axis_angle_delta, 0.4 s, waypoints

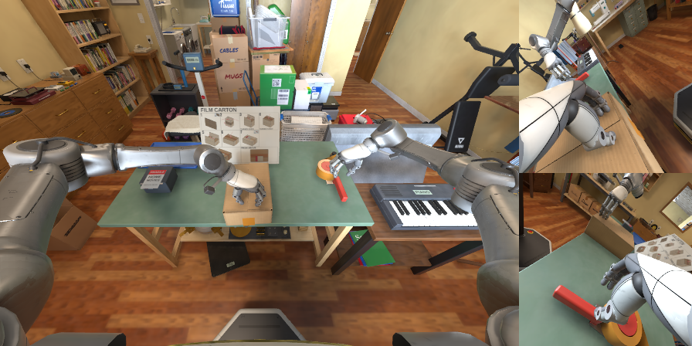R 672 -371 906, 0 4 -100, -2 100 4, 45, tips 13 20 135, 25 81 136, 6 81 135, -11 82 131. L 512 39 920, -1 0 -100, -4 100 0, 40, tips 14 -25 133, 25 -81 135, 6 -82 135, -11 -85 131. Base. Head 0 46. Camera 136 -2 1466, 70 0 -72, 0 -100 0

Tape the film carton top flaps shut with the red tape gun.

right position: 0.2 -0.9 -0.4; rotation: -0.98 -0.18 0.06 2.4; gripper: 4.5; thumb: 0.0 0.0 0.0
left position: 0.0 0.2 -0.6; rotation: 0.06 0.87 0.49 0.5; gripper: 4.7; thumb: -0.1 0.6 0.1; index: 0.0 -0.2 0.0; middle: 0.0 0.0 0.0; ring: 0.0 0.1 0.0
base: 0.0 0.0 0.0
